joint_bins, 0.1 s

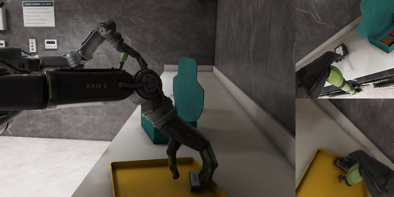R joints 95 57 -96 79 71 -58 38, 614 -381 28, -1 0 -100, 99 -16 -1, 41, tips 15 19 124, 21 75 125, 4 75 125, -12 75 121, -28 77 109. L joints 82 58 -49 106 69 -97 38, 503 299 177, 0 0 -100, -100 0 0, 96, tips 15 12 123, 21 -106 124, 4 -106 125, -13 -107 122, -28 -104 102. Torso joints 287. Base. Camera 472 -983 319, 8 98 -19, 100 -8 1

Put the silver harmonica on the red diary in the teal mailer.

128 131 128 133 126 127 131 109 128 128 128 128 128 128 128 128 128 128 128 128 128 128 128 128 128 128 128 128 128 128 255 128 128 128 128 128 128 128 128 128 128 128 128 128 128 128 128 128 128 128
